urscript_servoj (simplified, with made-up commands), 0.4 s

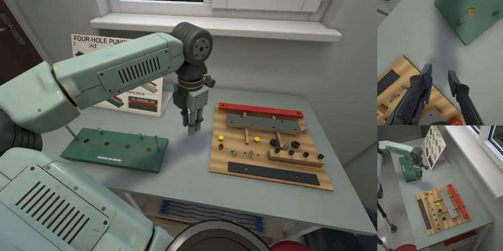R joints -95 111 72 121 63 94 -5, 554 186 127, -1 0 -100, 41 91 0, 29. Torso joints 556. Base. Camera 228 35 505, 62 30 -73, 43 -90 0
servoj([-1.6661, 1.9359, 1.2566, 2.1035, 1.0955, 1.6435, -0.0849])
rq_move(193)
set_torso([0.556])
set_base([0.000, 0.000, 0.0000])

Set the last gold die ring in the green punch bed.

servoj([-1.4202, 1.9119, 1.3237, 2.1300, 1.1464, 1.5913, -0.5931])
set_torso([0.555])
set_base([0.000, 0.000, -0.0001])
